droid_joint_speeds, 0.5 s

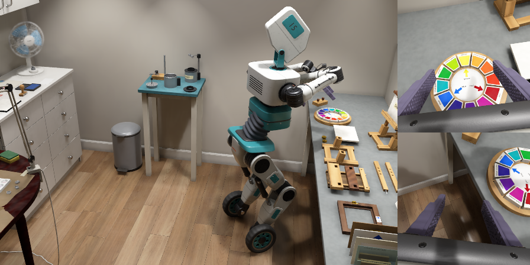R joints 105 -10 -103 118 -125 77 107, 343 157 871, 56 32 -77, 50 -87 0, 70. L joints 63 39 -55 119 -129 79 38, 543 78 934, 61 -35 -71, -50 -87 0, 110. Torso joints 276. Base. Camera -1157 -2072 1958, 30 84 -45, 94 -33 1

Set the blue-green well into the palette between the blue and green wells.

done
